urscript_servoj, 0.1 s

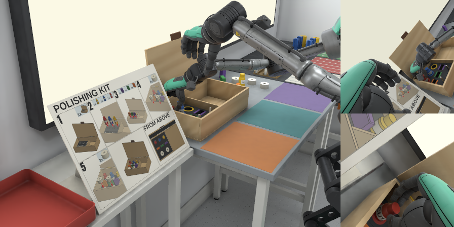R joints 67 17 -59 75 13 -81 52, 672 -110 880, 11 -21 -97, 98 -16 14, 23, tips 15 27 125, 24 65 125, 6 65 125, -10 40 64, -21 40 57. L joints 99 64 -70 97 122 -59 -32, 538 168 1140, 17 -32 -93, -42 83 -36, 51, tips 15 -14 125, 21 -80 125, 4 -80 125, -12 -81 122, -28 -83 110. Torso joints 236. Base. Camera 442 1135 1439, 17 -89 -42, -98 -19 0
servoj([1.1653, 0.3043, -1.0300, 1.3015, 0.2314, -1.4121, 0.9118]) # right
rq_move(194) # right
set_thumb([0.015, 0.027, 0.125]) # right
set_index([0.024, 0.065, 0.125]) # right
set_middle([0.006, 0.065, 0.125]) # right
set_ring([-0.010, 0.040, 0.064]) # right
set_little([-0.021, 0.040, 0.057]) # right
servoj([1.7268, 1.1088, -1.2240, 1.6854, 2.1286, -1.0368, -0.5634]) # left
rq_move(118) # left
set_thumb([0.015, -0.014, 0.125]) # left
set_index([0.021, -0.080, 0.125]) # left
set_middle([0.004, -0.080, 0.125]) # left
set_ring([-0.012, -0.081, 0.122]) # left
set_little([-0.028, -0.083, 0.110]) # left
set_torso([0.236])
set_base([0.000, 0.000, 0.0000])

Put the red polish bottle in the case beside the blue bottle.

servoj([1.1702, 0.3054, -1.0261, 1.3079, 0.2352, -1.4212, 0.9071]) # right
rq_move(193) # right
set_middle([0.007, 0.067, 0.125]) # right
rq_move(117) # left
set_base([0.000, 0.000, 0.0003])
